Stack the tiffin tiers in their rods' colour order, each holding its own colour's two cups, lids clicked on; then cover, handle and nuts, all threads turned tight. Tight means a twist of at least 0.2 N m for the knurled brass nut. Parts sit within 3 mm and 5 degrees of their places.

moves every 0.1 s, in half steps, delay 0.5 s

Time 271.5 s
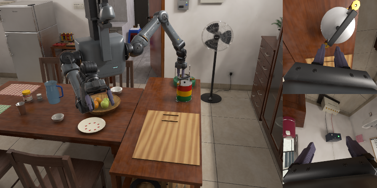C528 R451650496536562430589500546094e408691578 L576727758500600500590500456030e532595744

hold
hold
L500518500
L502538501
L500548500
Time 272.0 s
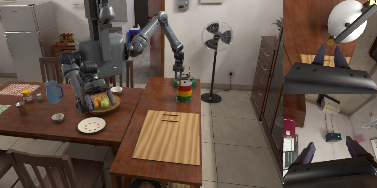C528 R451650496536562430589500546094e408691578 L572732754500600500595500470030e532597747

L500548500
L500538500
L500528500500500500470
L500514500
hold
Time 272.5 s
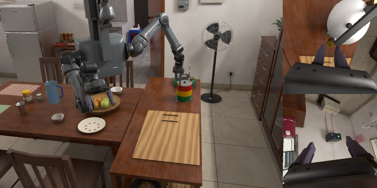C528 R451650496536562430589500546094e408691578 L572738754500600500595500469030e534600747

hold
hold
hold
hold
L500500500500506500500
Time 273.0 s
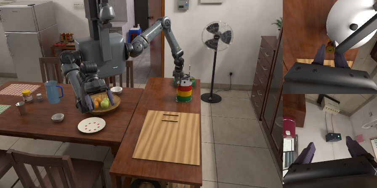C528 R451650496536562430589500546094e408691578 L572745754500600500595500469030e538607748

L500500500500516500500
L500500500500534500500
L499500502500546500500
L499500502500540500500
L500500500500528500500
L500500500500524500500
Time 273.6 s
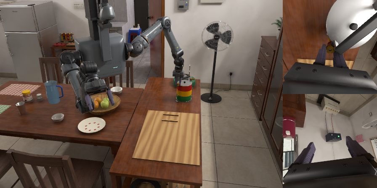C528 R451650496536562430589500546094e408691578 L572745754500600500594500467024e538607747

L500500500500524500500
L500500500500494500500
hold
hold
hold
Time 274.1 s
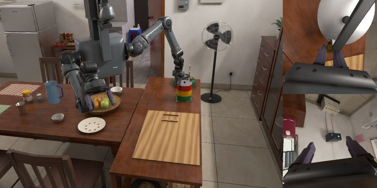C528 R451650496536562430589500546094e408691578 L572745755500600500579500439024e540606745

hold
L500500500500518500500
L500500500500536500500
L499500502500544500500
L499500502500542500500
L500500500500528500500
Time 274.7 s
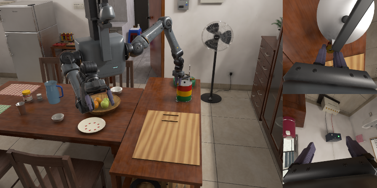C528 R451650496536562430589500546094e408691578 L572745755500600500579500439024e540606745

hold
hold
L500500500500504500510
L500500500500504500506
hold
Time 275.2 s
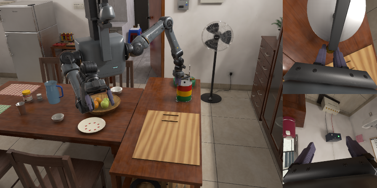C528 R451650496536562430589500546094e408691578 L572745755500600500558500419024e542606743

hold
hold
hold
hold
hold
L500478500
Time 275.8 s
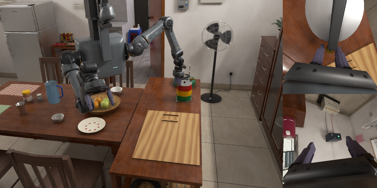C528 R451650496536562430589500546094e408691578 L572745755500600500556500417032e542606742

L497458498500500500529
L486456489
L467466477
L449470462
L432470451
L425468446
L428468446
